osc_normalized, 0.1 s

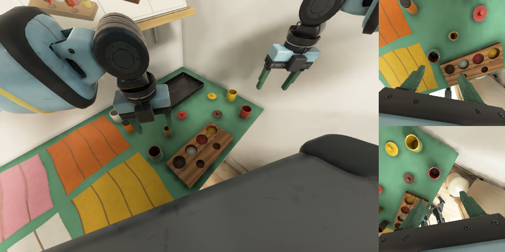R 451 -413 209, -1 0 -100, -36 -93 0, 77. L 426 3 187, 0 -1 -100, -13 -99 1, 74. Base. Head -19 54. Camera 196 -23 481, 55 -19 -81, -32 -95 0

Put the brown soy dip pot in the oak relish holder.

[0.056, 0.011, -0.104, -0.001, 0.005, -0.053, -0.35, -0.003, 0.044, -0.103, 0.001, -0.001, -0.024, -0.28, 0.000, 0.000, 0.000, 0.000, 0.000]
